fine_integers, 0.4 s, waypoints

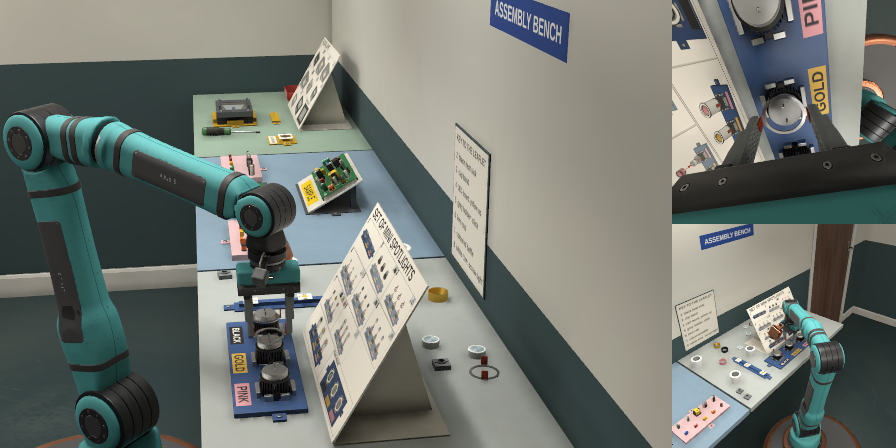R 352 -279 79, 0 0 -100, -100 7 0, 59. Base. Camera 118 -1952 858, 20 92 -33, 98 -21 -1
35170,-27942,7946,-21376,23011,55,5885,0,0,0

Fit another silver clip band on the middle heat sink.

35046,-27986,7398,-21376,23016,41,5085,7,17,0
